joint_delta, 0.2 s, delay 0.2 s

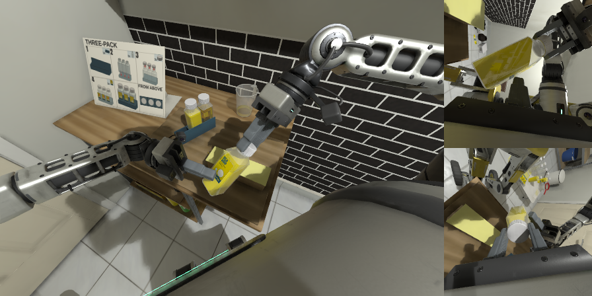R joints 73 83 -69 135 -58 68 -148, 277 -170 239, -11 63 -77, -21 74 64, 41. L joints 65 24 -94 90 -18 68 -17, 268 -72 192, -72 -69 -1, -4 3 100, 0. Torso joints 413. Base. Head -24 52. Camera 109 -31 499, 56 -25 -79, -41 -91 0

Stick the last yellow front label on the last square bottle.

R500501500500504498497490 L495489500489497498498501 B500500500 E500500
